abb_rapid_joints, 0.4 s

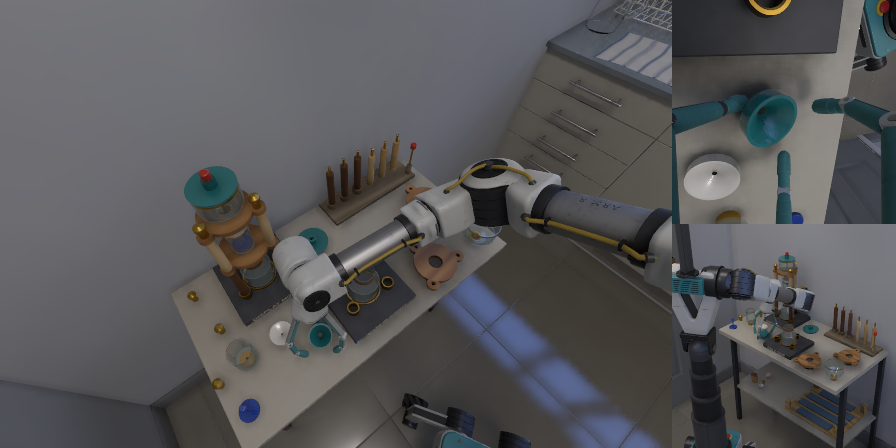R joints 56 35 -77 88 78 -79 -70, 540 -119 25, -18 21 -96, -47 84 27, 73, tips 0 -48 200, 34 20 199, -35 20 199. Torso joints 422. Base. Camera 395 33 835, 26 -50 -83, -92 -40 -4
MoveAbsJ [56.4,34.8,-77.1,88.3,78.2,-78.8,-69.9], vmax, fine, tool0;
g_MoveTo 73.1;
Set_thumb [0.0,-48.5,199.8];
Set_index [34.5,20.4,199.4];
Set_middle [-34.9,20.0,199.4];
Set_torso [421.7];
Set_base [0.0,0.0,0.0];

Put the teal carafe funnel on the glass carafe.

MoveAbsJ [57.1,35.4,-81.4,92.5,69.6,-77.8,-63.5], vmax, fine, tool0;
g_MoveTo 79.2;
Set_thumb [0.0,-50.9,199.7];
Set_index [36.2,21.1,199.4];
Set_middle [-36.8,21.3,199.4];
Set_base [0.0,0.1,0.0];
